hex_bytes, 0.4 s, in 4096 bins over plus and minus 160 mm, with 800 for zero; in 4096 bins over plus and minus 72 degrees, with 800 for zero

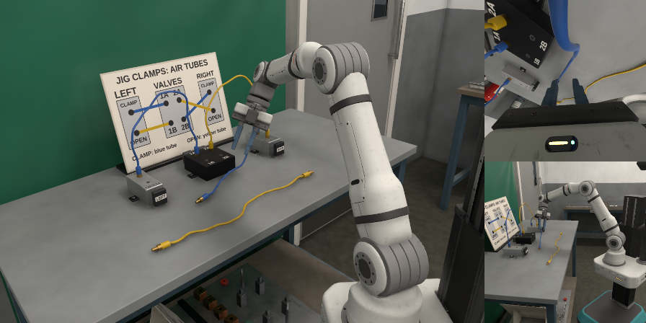R -21 493 1124, -38 85 -36, 92 33 -20, 28. Base. Camera 598, -1 43 90, 100 3 0

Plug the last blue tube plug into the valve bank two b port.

53F657ACB7EE73AAFDBDD800800800
